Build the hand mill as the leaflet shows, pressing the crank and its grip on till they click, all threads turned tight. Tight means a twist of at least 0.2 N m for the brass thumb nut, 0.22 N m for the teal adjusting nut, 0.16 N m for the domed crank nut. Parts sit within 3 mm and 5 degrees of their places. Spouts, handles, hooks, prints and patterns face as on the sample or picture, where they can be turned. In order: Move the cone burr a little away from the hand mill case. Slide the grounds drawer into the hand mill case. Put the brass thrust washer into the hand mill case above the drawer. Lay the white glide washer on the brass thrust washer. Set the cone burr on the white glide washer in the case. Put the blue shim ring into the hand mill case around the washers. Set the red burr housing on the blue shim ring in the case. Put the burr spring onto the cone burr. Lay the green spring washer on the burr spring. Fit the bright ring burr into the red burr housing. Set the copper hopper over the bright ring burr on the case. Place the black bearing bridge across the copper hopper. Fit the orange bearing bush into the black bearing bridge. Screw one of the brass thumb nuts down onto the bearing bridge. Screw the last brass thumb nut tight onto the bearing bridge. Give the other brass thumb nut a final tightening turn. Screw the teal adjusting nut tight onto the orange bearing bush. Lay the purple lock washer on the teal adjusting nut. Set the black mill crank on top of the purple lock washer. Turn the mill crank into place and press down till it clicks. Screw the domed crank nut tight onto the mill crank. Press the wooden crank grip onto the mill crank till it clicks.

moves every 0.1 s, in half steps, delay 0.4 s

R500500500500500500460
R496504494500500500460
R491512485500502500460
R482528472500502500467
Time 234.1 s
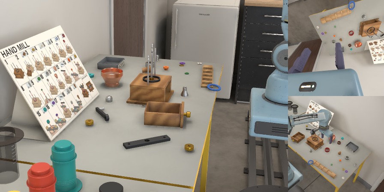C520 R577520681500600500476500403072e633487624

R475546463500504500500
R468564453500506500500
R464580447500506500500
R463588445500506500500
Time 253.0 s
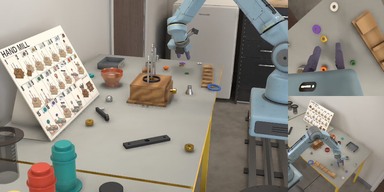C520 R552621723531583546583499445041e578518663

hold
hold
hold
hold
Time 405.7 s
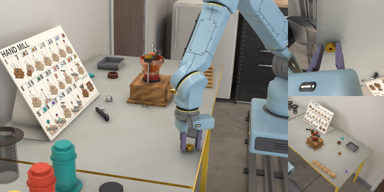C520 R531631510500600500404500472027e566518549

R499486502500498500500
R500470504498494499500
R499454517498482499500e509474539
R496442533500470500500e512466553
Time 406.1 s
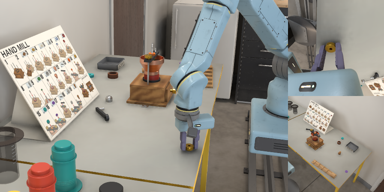C520 R531631510500600500404500472026e566518549

R492430553500456500500
R491422570500446500500
R490422583501442498500
R488426587501440498500
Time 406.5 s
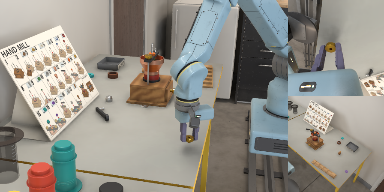C520 R531624513500600500407500463026e568515554

R487430590500438500500
R488434593500438500500
R487438595500440500500
R486442597500440500500
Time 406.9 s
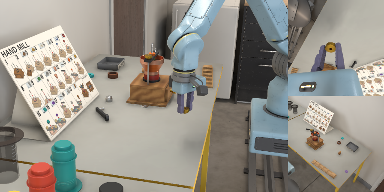C520 R529607529500600500429500430026e573505570

R486442601500438500500
R486446601500438500500
R485450603500438500500
R485454605500438500500
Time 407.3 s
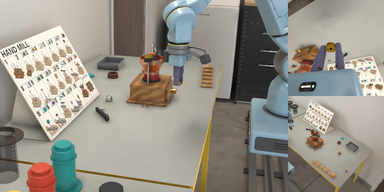C520 R526593549500600500467500406026e582498585

R486458607500438500500
R486460607500438500500
R485466609500438500500
R485472609500438500500
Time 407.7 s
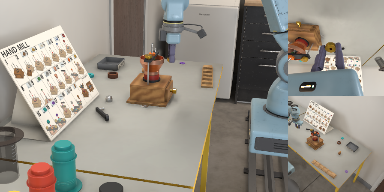C520 R523582571500600500513500401026e590494595

R485480614501438503500e502510551
R485488614501438503500
R484502611500440500500
R485516605500442500500
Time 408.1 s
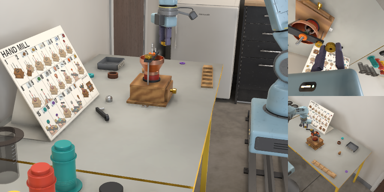C520 R519573595500600500555499417026e595494603

R489530585500450500500
R492536562500458500500
R494532539502470501500
R497524523502482501500
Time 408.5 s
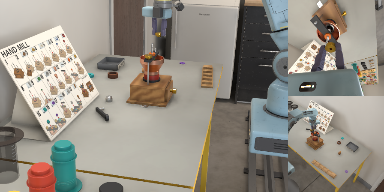C520 R516572619500600500586500449026e594497615

R499512508500492500500
R499504502
hold
hold
